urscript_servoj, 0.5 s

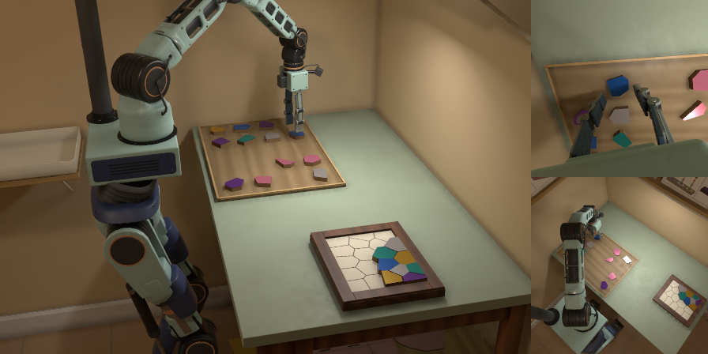R joints -41 58 -3 74 3 49 26, 499 384 62, 0 0 -100, 19 -98 0, 63. Torso joints 413. Base. Camera 39 -1551 907, 16 87 -47, 98 -20 -3
servoj([-0.7158, 1.0135, -0.0521, 1.2864, 0.0598, 0.8473, 0.4577])
rq_move(139)
set_torso([0.413])
set_base([0.000, 0.000, 0.0000])

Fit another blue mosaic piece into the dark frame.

servoj([-0.7167, 1.0207, -0.0487, 1.2827, 0.0606, 0.8390, 0.4553])
rq_move(147)
